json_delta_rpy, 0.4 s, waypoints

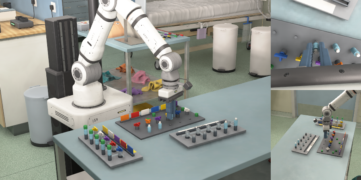R 545 85 916, 1 0 -100, 22 -98 0, 13. Base. Camera 1713 -1031 1604, -74 59 -34, 63 77 -3

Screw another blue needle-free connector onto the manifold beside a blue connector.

{"arm": {"position": {"x": 50.7, "y": 12.3, "z": 26.1}, "rotation": {"roll": -0.2, "pitch": 0.1, "yaw": 37.6}, "grip": 0.00}, "base": {"forward": 0.2, "left": 0.0, "turn_left": 0.0}}
